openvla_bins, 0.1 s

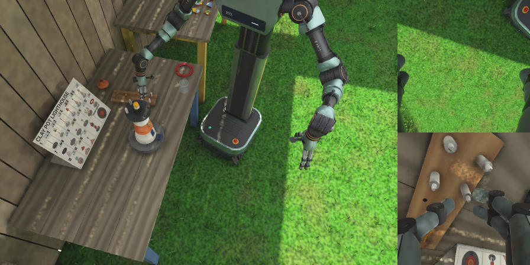R -360 -241 1720, -12 69 71, 42 69 -60, 22, tips 0 -20 145, 12 19 146, -12 19 146. L 454 84 1229, -2 50 87, -3 -87 50, 126, tips 0 79 143, 12 -78 144, -12 -78 144. Base. Camera 1444, 0 -50 -87

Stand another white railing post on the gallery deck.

127 133 133 128 128 128 44 128 128 128 128 128 128 128 128 128 128 128 128 128 128 128 255 128 128 128 128 128 128 128 128 128 128 128 128
